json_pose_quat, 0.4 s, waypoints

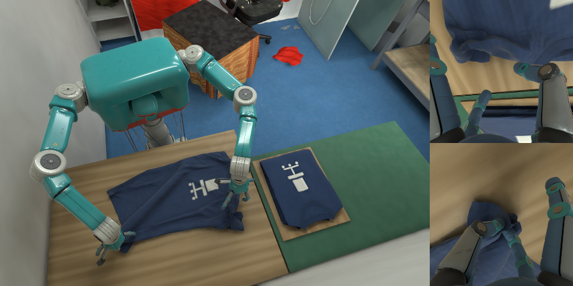R 583 -336 50, -1 -19 -98, -99 -11 3, 0, tips 0 -3 123, 75 0 122, 0 10 123, -76 0 122. L 632 209 110, 18 -4 -98, -93 -33 -16, 47, tips 0 30 123, 96 0 108, 0 -30 123, -94 0 110. Base. Camera 890 -30 1132, -45 22 -86, 43 90 0
{"right": {"position": [0.583, -0.336, 0.050], "rotation": [0.073, 0.742, -0.664, 0.059], "gripper": 0.000, "thumb": [0.000, -0.003, 0.123], "index": [0.075, 0.000, 0.122], "middle": [0.000, 0.010, 0.123], "ring": [-0.076, 0.000, 0.122]}, "left": {"position": [0.632, 0.209, 0.110], "rotation": [0.037, -0.810, 0.578, -0.087], "gripper": 0.047, "thumb": [0.000, 0.030, 0.123], "index": [0.096, 0.000, 0.108], "middle": [0.000, -0.030, 0.123], "ring": [-0.094, 0.000, 0.110]}, "base": [0.000, 0.000, 0.000]}

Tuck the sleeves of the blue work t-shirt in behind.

{"right": {"thumb": [0.000, 0.027, 0.095], "middle": [0.000, -0.032, 0.079], "ring": [-0.075, 0.000, 0.122]}, "left": {"position": [0.615, 0.224, 0.099], "rotation": [0.046, -0.663, 0.746, -0.051], "gripper": 0.046, "index": [0.096, 0.000, 0.109], "ring": [-0.096, 0.000, 0.109]}, "base": [0.000, 0.000, 0.001]}
